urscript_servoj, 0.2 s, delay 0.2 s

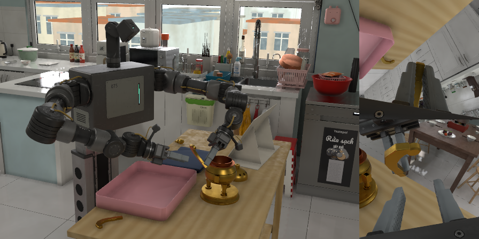R joints 91 46 -117 122 11 -26 -123, 571 -84 270, 61 73 -29, 77 -48 41, 40. L joints 85 21 -82 77 -60 21 17, 603 13 237, -5 -70 -71, 74 -51 44, 11. Torso joints 770. Base. Camera 1530 -1134 842, -66 70 -28, 73 69 2
servoj([1.5815, 0.7972, -2.0436, 2.1254, 0.1871, -0.4496, -2.1404]) # right
rq_move(161) # right
servoj([1.4877, 0.3750, -1.4244, 1.3391, -1.0403, 0.3729, 0.2931]) # left
rq_move(228) # left
set_torso([0.770])
set_base([0.000, 0.000, 0.0000])

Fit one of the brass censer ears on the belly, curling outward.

servoj([1.5271, 0.7702, -2.0413, 2.1262, 0.2649, -0.4555, -2.2276]) # right
servoj([1.4828, 0.3450, -1.4225, 1.2700, -1.0292, 0.3757, 0.3090]) # left
rq_move(255) # left
set_torso([0.771])
set_base([0.000, 0.000, -0.0005])
